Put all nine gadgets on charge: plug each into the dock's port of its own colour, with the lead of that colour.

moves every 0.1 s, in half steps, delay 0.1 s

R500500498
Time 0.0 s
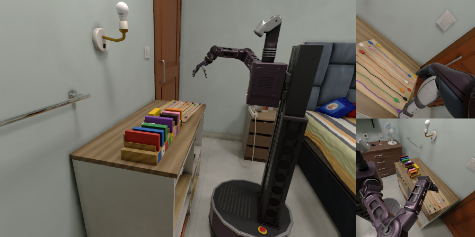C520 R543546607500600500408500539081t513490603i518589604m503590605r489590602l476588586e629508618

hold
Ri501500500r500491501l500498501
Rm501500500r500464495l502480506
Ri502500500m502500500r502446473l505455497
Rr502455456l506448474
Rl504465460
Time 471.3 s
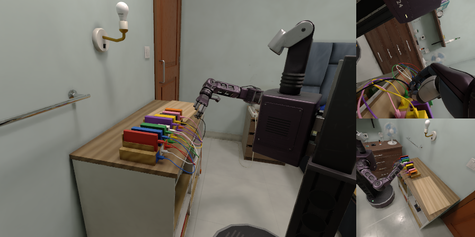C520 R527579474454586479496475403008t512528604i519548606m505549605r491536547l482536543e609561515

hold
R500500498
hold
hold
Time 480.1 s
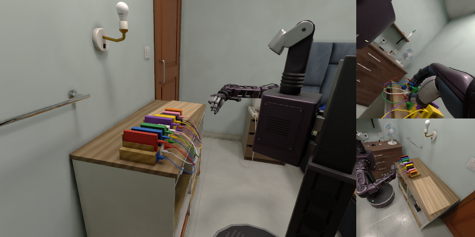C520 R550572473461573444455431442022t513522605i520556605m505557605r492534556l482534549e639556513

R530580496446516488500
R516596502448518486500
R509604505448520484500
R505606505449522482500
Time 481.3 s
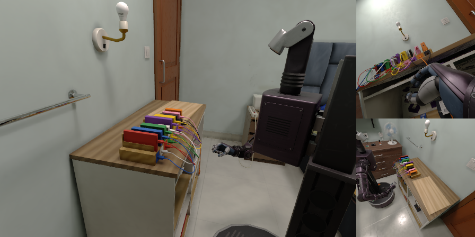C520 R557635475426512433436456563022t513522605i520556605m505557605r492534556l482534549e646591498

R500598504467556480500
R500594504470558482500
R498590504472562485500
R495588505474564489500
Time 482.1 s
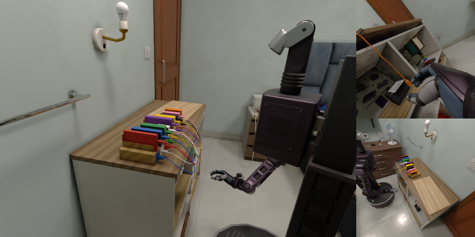C520 R555676480401513509509501600022t513522605i520556605m505557605r492534556l482534549e638620466

R469552508494522501500
R479532507
R488512503
R494502501
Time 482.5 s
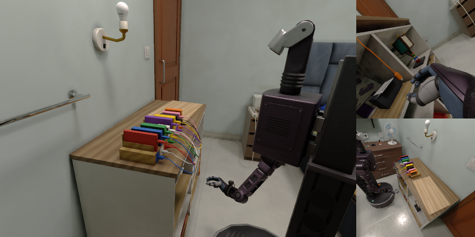C520 R550686482403513522523505597022t513522605i520556605m505557605r492534556l482534549e623627456

hold
hold
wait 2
R498500500
R498502502
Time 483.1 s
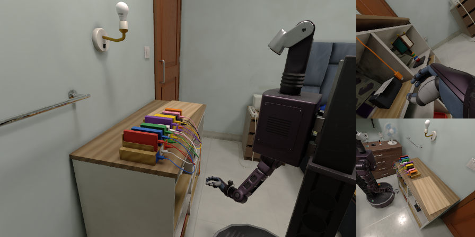C520 R550686482403514522523505597022t513522605i520556605m505557605r492534556l482534549e622627456

hold
hold
hold
B501496501
B504485505
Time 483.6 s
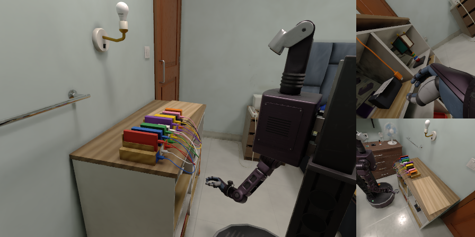C520 R550686482403514522523505597022t513522605i520556605m505557605r492534556l482534549e622627456

B508473508
B510468510
B508474508
hold
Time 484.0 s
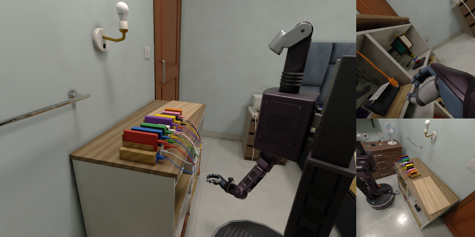C520 R552686492403514520521505598022t513522605i520556605m505557605r492534556l482534549e625627468

hold
hold
hold
hold
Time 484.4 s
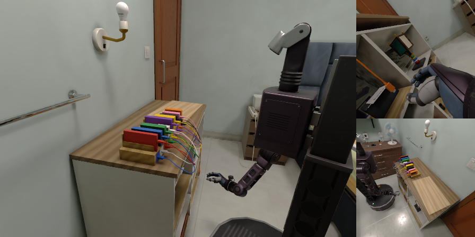C520 R552686492403514519520505598022t513522605i520556605m505557605r492534556l482534549e625627468

hold
hold
R496496498t500499500i500501500m500501500
R484482500504500500500t500497500i500503500m500503500
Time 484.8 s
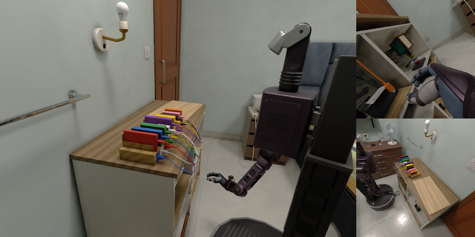C520 R553686492403514519520505598022t513522605i520556605m505557605r492534556l482534549e626627468

R470466502506498501500
R462458503508498501500
R460460503508500501500
R462476503
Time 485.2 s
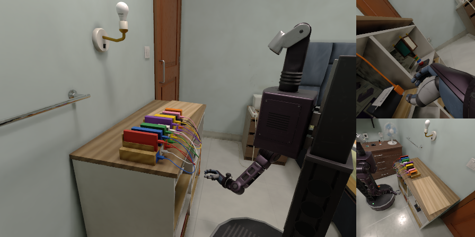C520 R547680493403513519520502598027t513519605i520559605m505559605r492534556l482534549e626626470

R468494504
R476500503
R486500502
R492502501
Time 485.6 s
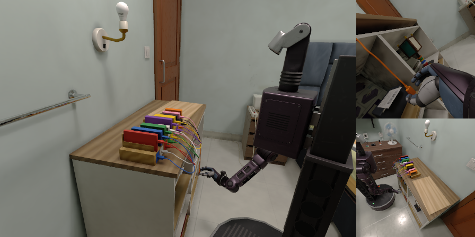C520 R541677494403512520520500598028t513519605i520559605m505559605r492534556l482534549e622627470

hold
hold
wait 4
R498500498t500506500i500495500m500495500l501499501
R496500498
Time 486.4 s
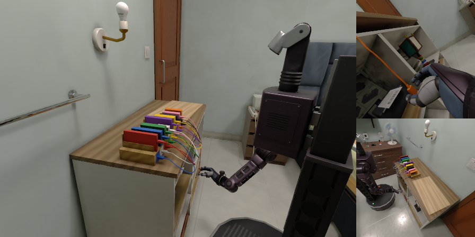C520 R540677494403512520520500598028t513519605i520559605m505559605r492534556l482534549e621627469

R496498498t500506500i500495500m500494500
Rt500505500i500494500m500494500
Rt500505500i500495500m500494500
Rt500505500i500494500m500494500
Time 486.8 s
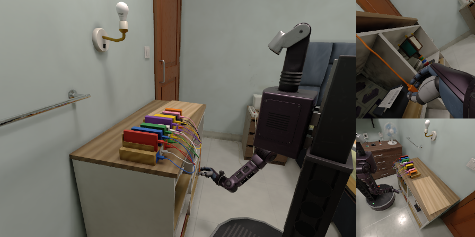C520 R539677494403512520520500598015t513525605i520553606m505553606r492534556l482533550e621627469

Rt500503500i500494500m500494500
Rt500503499i500498499m500498499
Rt501509497i499497498m500497497r500500499l500500499
Rt501515494i499496497m499495496r500500497l500500498
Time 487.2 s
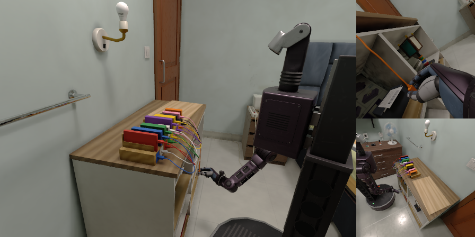C520 R539677494403512520520500598010t513526605i520549606m506549606r492534556l482533550e621627469

Rt501516495i499494498m499494497
Rt501514495l501500498
R500500498t501515495i498492498m500492497r500500498l501500498
R506494497500498500500t502517494i498491497m500491496r500500498
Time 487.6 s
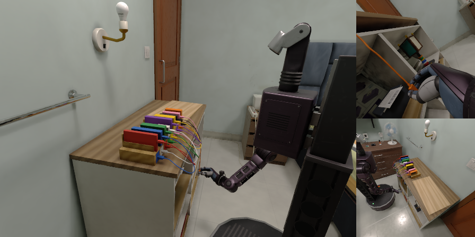C520 R539677494403512520520500598008t513529604i520550605m505550605r492534553l482533548e621627469

R515486494502496500500r500500498l500500498
R531472492506486499500r500500498l500500498
R543460491512474499500r500500498
R545448490520458502500e571462572
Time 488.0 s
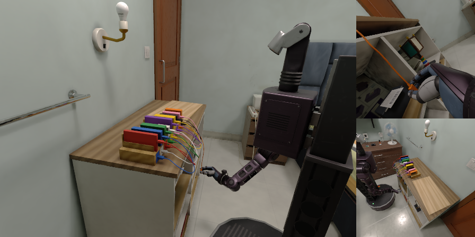C520 R543674493402512515515498599008t513529604i520550606m506549605r492534551l482533546e627626472

R539442489527446503500r500501498l500501498e559450588
R533438490529440505500
R527436491531438508500
R521430489535440510500
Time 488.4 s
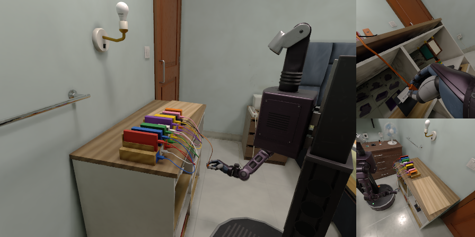C520 R552662490402511481480481596008t513529604i520550606m506549605r492534549l482534544e641616489

R517428490536442512500r500501499l500501500
R513424488538442514500
R510420487542444515500
R508420487544450517500
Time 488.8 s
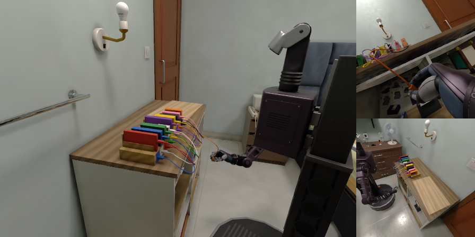C520 R556646486418514445445455570008t513529604i520549606m506549605r492535548l482535543e645602504

R506418487544452517500
R503414490546454515500
R499412492548458514500
R495412493548462512500
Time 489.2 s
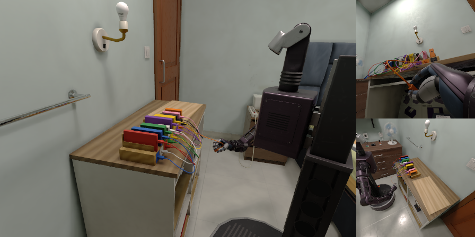C520 R559629483439528426434431529008t513529604i520550606m506549605r492535548l482535543e645588514

R491414493548464510500
R487412495548468510500
R488410497549470508500
R487412495547472506500
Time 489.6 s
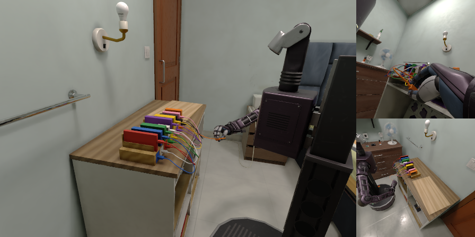C520 R558609481457554427439424479008t513529604i520550606m506549605r492535548l482535543e646570522

R487414494545474505500e488436518
R483418496545476503500e480438517
R478424499544478501500e469452514
R468436502542478499500e454460516
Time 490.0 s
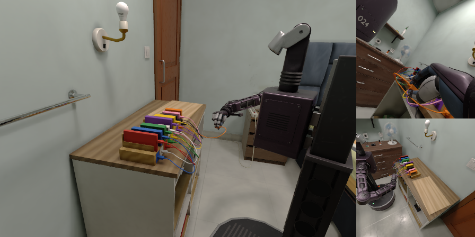C520 R556594481467573440447433448008t513529604i520550606m506549605r492535548l482535543e644560524

R461450507542480499500e442456517
R449464512540480497500e427458515
R439476515540482495500
R430490519538482495500
